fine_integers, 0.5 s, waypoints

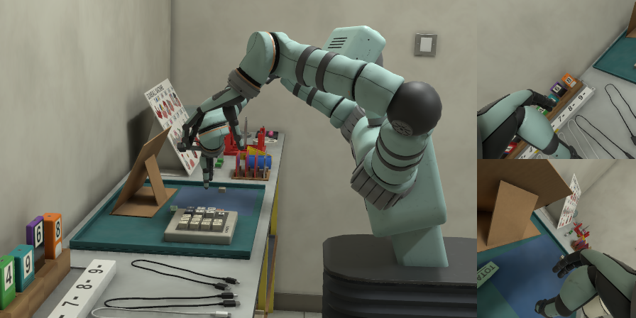R 526 -244 93, 1 -11 -99, 10 -99 11, 50, tips 13 8 104, 18 70 105, 3 71 106. L 439 350 316, 0 0 -100, -100 0 0, 81, tips 13 10 103, 18 -89 104, 3 -90 105. Base. Camera 269 1816 616, 8 -97 -22, -100 -9 3
52609,-24449,9337,30296,1551,41,5002,1307,784,10442,1781,7026,10544,313,7065,10564,43878,35021,31613,22206,-22176,9,8060,1271,1032,10331,1780,-8903,10426,345,-8952,10525,0,0,0

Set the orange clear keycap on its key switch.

51937,-24109,7550,30415,-2249,-65,3687,1312,1480,10446,1777,6389,10546,315,6353,10568,43882,34961,31621,22206,-22177,4,8060,1271,1032,10331,1780,-8903,10426,345,-8952,10525,3,9,0
